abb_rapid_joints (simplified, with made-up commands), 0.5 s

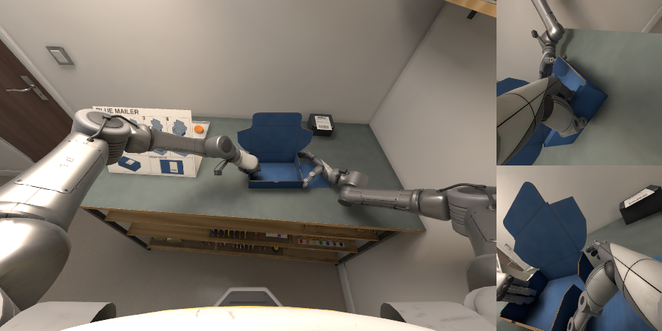R joints 42 55 -89 78 53 31 90, 652 -226 44, 1 94 -34, 100 -1 0, 104, tips 6 -39 115, 25 142 112, 6 143 112, -12 143 108. L joints 72 33 -107 71 -47 17 91, 642 -4 32, 35 -1 -94, 15 99 5, 3, tips 17 -42 133, 25 -64 134, 5 -60 131, -11 -47 61. Torso joints 867. Base. Head 0 50. Camera 134 -2 701, 63 0 -77, 0 -100 0
T_ROB_R: MoveAbsJ [42.0,54.8,-89.0,78.3,52.5,31.4,89.7], v10, fine, tool0;
T_ROB_R: g_MoveTo 103.7;
T_ROB_R: Set_thumb [5.8,-38.7,115.0];
T_ROB_R: Set_index [24.8,142.4,111.8];
T_ROB_R: Set_middle [6.4,143.1,112.3];
T_ROB_R: Set_ring [-11.5,143.1,108.1];
T_ROB_L: MoveAbsJ [72.4,32.9,-106.8,71.3,-46.9,16.8,91.0], v10, fine, tool0;
T_ROB_L: g_MoveTo 3.4;
T_ROB_L: Set_thumb [17.3,-42.3,133.0];
T_ROB_L: Set_index [24.8,-63.6,134.3];
T_ROB_L: Set_middle [4.8,-60.3,131.0];
T_ROB_L: Set_ring [-10.8,-47.1,60.7];
Set_torso [867.2];
Set_base [0.0,0.0,0.0];
Set_head [0.0,50.4];

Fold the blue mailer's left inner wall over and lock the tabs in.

T_ROB_R: MoveAbsJ [41.0,53.8,-86.6,80.1,53.6,28.3,87.2], v40, fine, tool0;
T_ROB_R: Set_thumb [6.0,-39.1,115.2];
T_ROB_R: Set_middle [6.3,142.6,112.8];
T_ROB_R: Set_ring [-11.5,143.3,108.0];
T_ROB_L: MoveAbsJ [72.4,32.9,-106.7,71.3,-46.8,16.8,91.0], v10, fine, tool0;
T_ROB_L: g_MoveTo 0.0;
T_ROB_L: Set_thumb [12.3,-67.3,122.0];
T_ROB_L: Set_index [23.7,-54.4,131.1];
T_ROB_L: Set_middle [5.8,-45.1,121.8];
T_ROB_L: Set_ring [-10.8,-46.8,61.1];
